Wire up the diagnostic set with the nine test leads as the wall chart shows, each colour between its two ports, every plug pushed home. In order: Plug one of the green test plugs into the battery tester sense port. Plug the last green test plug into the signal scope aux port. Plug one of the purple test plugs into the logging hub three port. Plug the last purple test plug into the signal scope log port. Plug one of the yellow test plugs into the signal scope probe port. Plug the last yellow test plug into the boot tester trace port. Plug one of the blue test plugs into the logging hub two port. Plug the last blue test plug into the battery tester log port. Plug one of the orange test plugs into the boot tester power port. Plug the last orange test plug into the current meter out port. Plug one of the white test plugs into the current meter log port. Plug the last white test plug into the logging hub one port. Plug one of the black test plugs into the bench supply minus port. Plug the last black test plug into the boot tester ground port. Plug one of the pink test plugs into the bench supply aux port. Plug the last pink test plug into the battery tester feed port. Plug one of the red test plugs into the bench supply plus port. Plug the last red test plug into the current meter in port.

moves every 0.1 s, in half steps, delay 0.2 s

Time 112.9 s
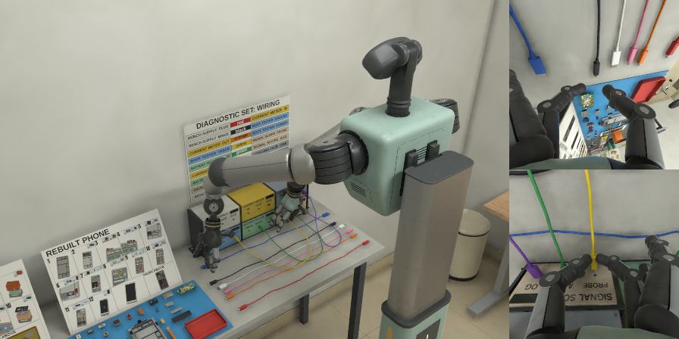C530 R530814679488598515420499440003t500488644i523578645m500509646r477578645e598696674 L452808602492592463548471417023t500521645i523397629m500480647r477397629e472692576

R497498508t500527484 L504496498
R498498506
R499498504
hold
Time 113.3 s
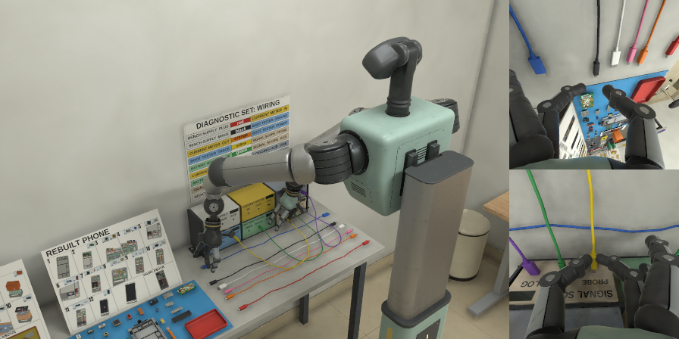C530 R529814681487598515420498440003t500489644i523578645m500509645r477578645e597696673 L452808602492592463548471417023t500521645i523397629m500480647r477397629e472692576

hold
R499496504500498500500
R498496506500496500500
R497496508
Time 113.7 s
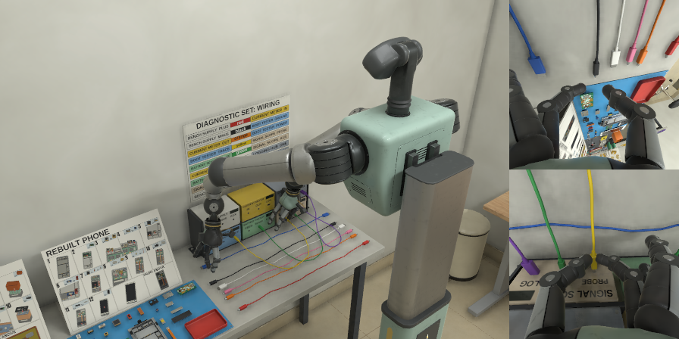C530 R528814681487598514420498440003t500489644i523578645m500509645r477578645e597696673 L452808602492592463548471417023t500521645i523397629m500480647r477397629e472692576

R496496509502498501500
R493498510502496501500
R493498510499496502500
R494496513499496502500
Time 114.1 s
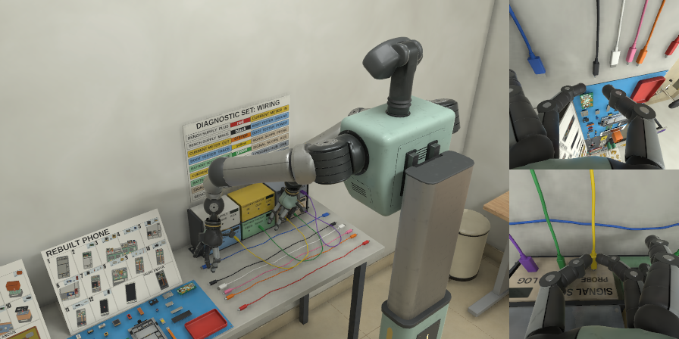C530 R528814682487598514422499438003t500489644i523578645m500509645r477578645e596696673 L452808602492592463548471417023t500521645i523397629m500480647r477397629e472692576

R493496514502496501500
R490496515
R490496515502498501500
hold
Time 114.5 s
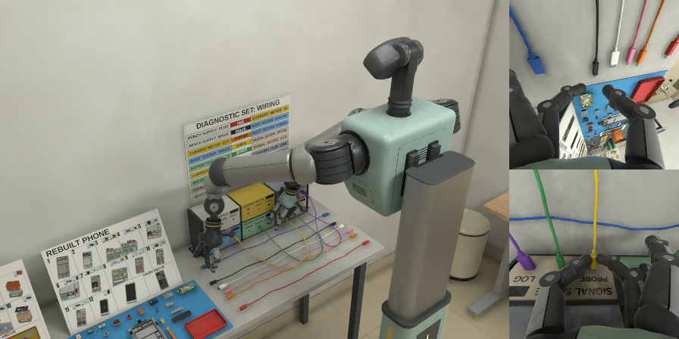C530 R527814682487598513423498436003t500489643i523578645m500509646r477578645e595696672 L453808602492592463548471417023t500521645i523397629m500480647r477397629e473692576

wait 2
L503498499
hold
R501496503
R504496498t500521489m500468481e501494503
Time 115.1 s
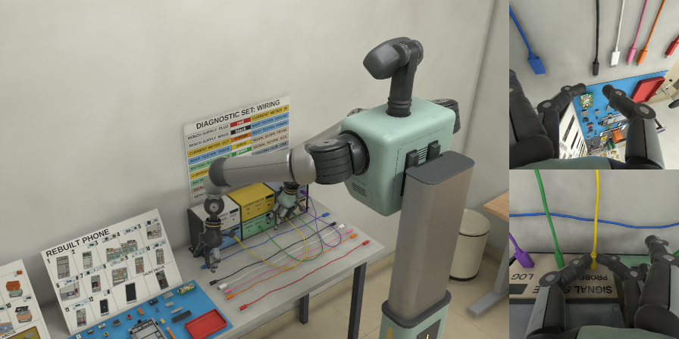C530 R527814683487598513424499435003t500489643i523578645m500509646r477578645e595696672 L453808602492592463548471417023t500521645i523397629m500480647r477397629e473692576

Rt500507497m500488495e497494501
Rt500499500m500499500
Rm500500499
Rt500499500m500500499
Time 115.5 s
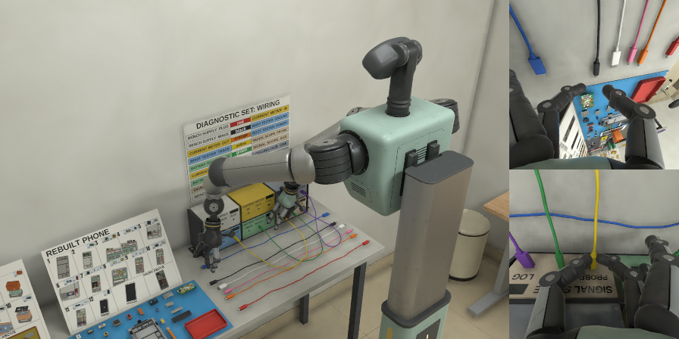C530 R527813683487598513424499435004t500488644i523578645m500510646r477578645e595695673 L452808602492592463548471417023t500521645i523397629m500480647r477397629e472692576

Rm500500499
Rt500498500m500502500
Rt500497500m500503500
Rt500496499
R504498498t500498500i500503499r500503499
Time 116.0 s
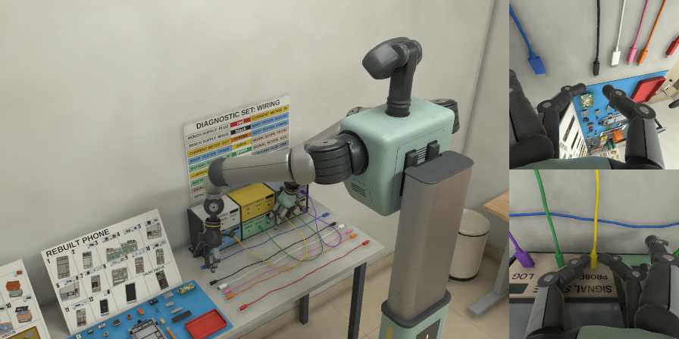C530 R527813683487598513424498435009t500486644i523578645m500513646r477578645e595695673 L452808602492592463548471417023t500521645i523397629m500480647r477397629e472692576

Ri500513493m500502500r500514493
Rt500499501i500514492m500502500r500517490
R504496498t500499501i500516489r500516489
R506488495t500499501i500513491r500509493
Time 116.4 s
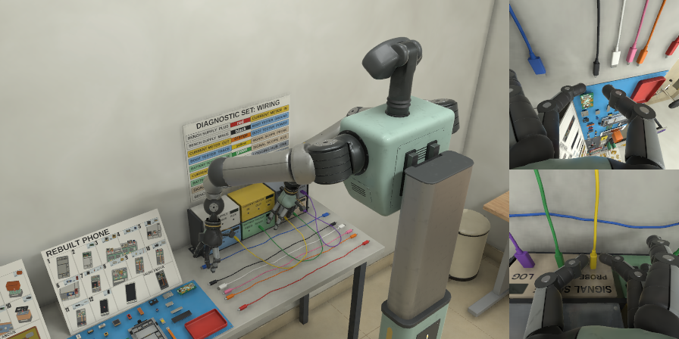C530 R527813683487598513424499435014t500483644i523585642m500515646r477586642e595695673 L452808602492592463548471417023t500521645i523397629m500480647r477397629e472692576

R511476488i500510493
R520462475t500499500i500506495m500501500
R529450464r500505496
R540446455500504500500i500502498
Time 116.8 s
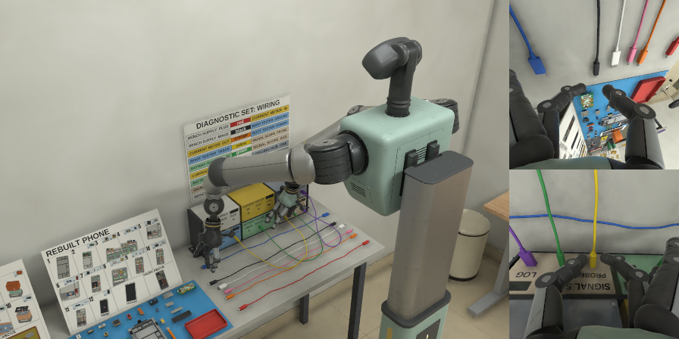C530 R528810681486598514424498435017t500482645i523601631m500516646r477595636e598691676 L452808602492592463548471417023t500521645i523397629m500480647r477397629e472692576

R547444452501508498500t500498500m500502500e526468525
R556444461501520496500t500497500m500503500r500504496e518468520
R562446470500530493500r500504496e516474516
R562458480501536491500i500503497e515490510
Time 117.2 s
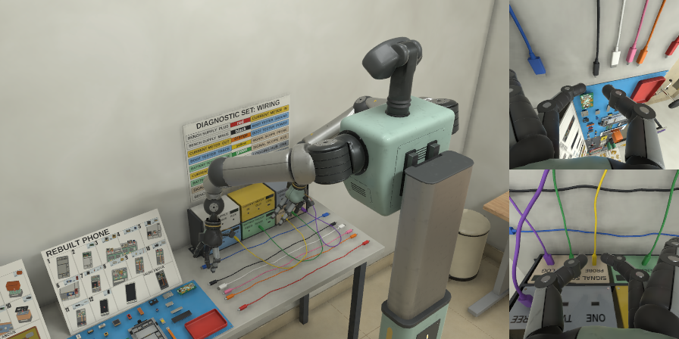C530 R537798671487598515421499439019t500481645i523600631m500518646r477599632e604684682 L452808602492592463548471417023t500521645i523397629m500480647r477397629e472692576

R558472486501536491500e513498506
R557488488500536490500e508504503
R557498488500536490500i500503497e496494499
R557508488501538491500e489490498
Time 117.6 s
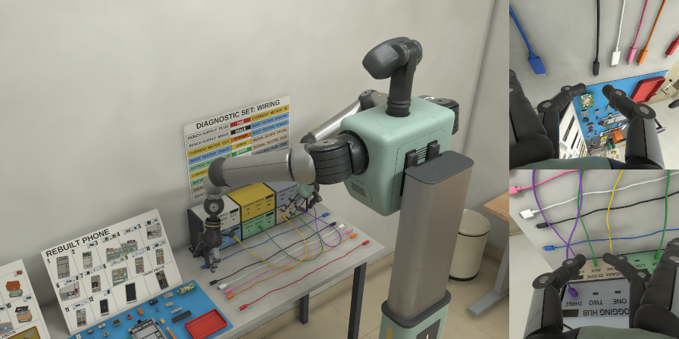C530 R548790667496598517409503459023t500479645i523601631m500520646r477599632e608682684 L452808602492592463548471417023t500521645i523397629m500480647r477397629e472692576

R554514488501536491500e495502497
R552520487501536491500e495504497
R554522488501536491500e495504497
R554522488501536491500e506516499
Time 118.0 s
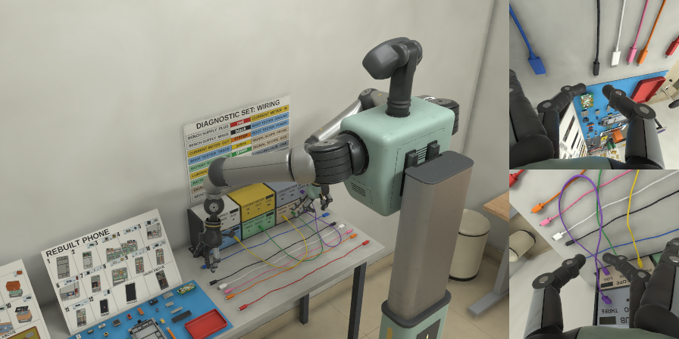C530 R561792665509598516401511489024t500478645i523600631m500520646r477599632e607682684 L452808602492592463548471417023t500521645i523397629m500480647r477397629e472692576

R555522487501536491500e510520500
R554522488500536493500e503508499
R555524487500536493500e506506502
R554522488500536493500e512518501
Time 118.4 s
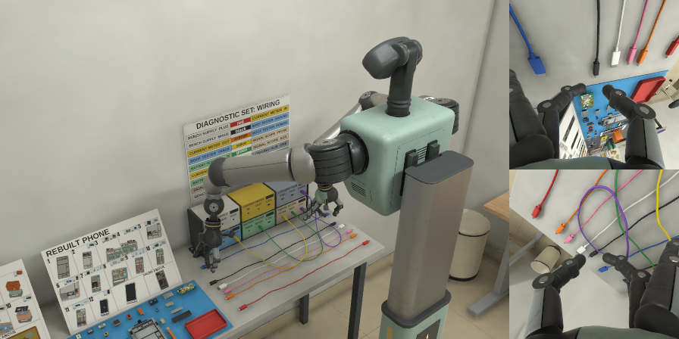C530 R573797662520597513403517517024t500478645i523600631m500520646r477599632e608684684 L452808602492592463548471417023t500521645i523397629m500480647r477397629e472692576

R554522488501536491500e518522502
R556522489501536491500
R557522488500534493500
R561520486500536493500
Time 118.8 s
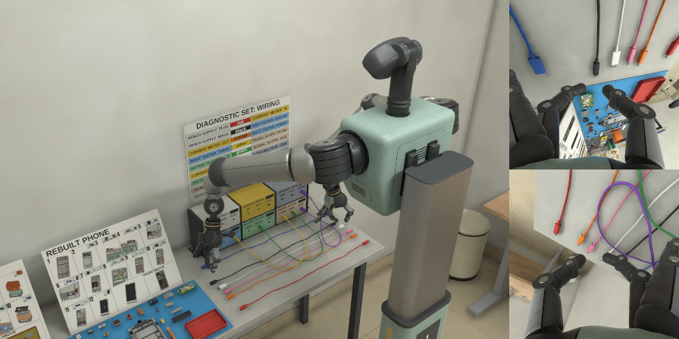C530 R583802660528596508411522540024t500478645i523600631m500520646r477599632e611687685 L452808602492592463548471417023t500521645i523397629m500480647r477397629e472692576

R563518485500536493500
R562514487500532493500
R559512487502528494500
R550508490502524494500
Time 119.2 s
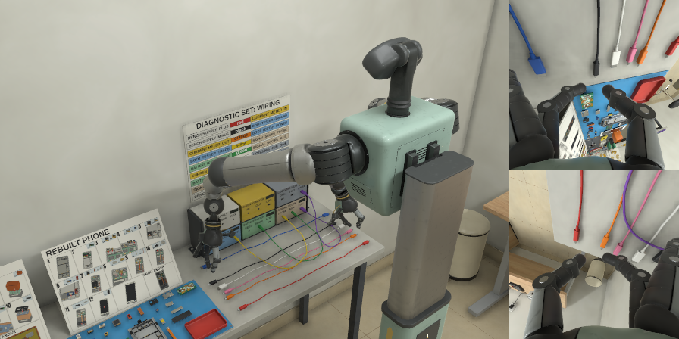C530 R596807657535594499427527562024t500478645i523600631m500520646r477599632e619692686 L452808602492592463548471417023t500521645i523397629m500480647r477397629e472692576

R537504491501518496500
R521502495
R507500497500502500500
hold
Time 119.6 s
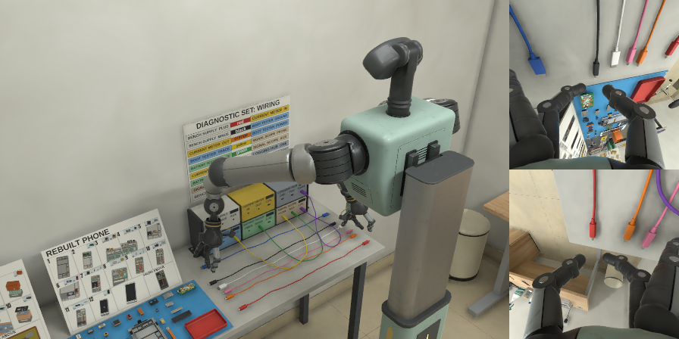C530 R607809654538592493441530575024t500478645i523600631m500520646r477599632e627695687 L452808602492592463548471417023t500521645i523397629m500480647r477397629e472692576

hold
R501514498t500501500i500502498m500499500 L506514499t500499500m500502500e512508518
R501530498t500502499m500497499r500504497 L507528500t500498500m500504499r500501501
R503532499t500510497i500500499m500485495r500502499 L506530502t500491497i500503503m500514495r500504504
